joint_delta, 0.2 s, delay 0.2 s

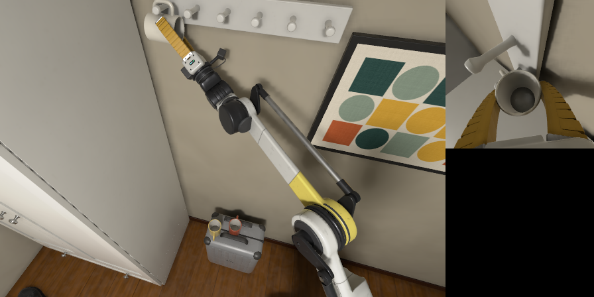R joints -1 50 81 -24 -35 -105, 972 74 1707, 81 25 53, 57 -55 -62, 75. Torso joints 283. Camera 271 281 2002, 55 -32 -77, -49 -87 1

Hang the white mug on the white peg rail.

R500493508501499500488
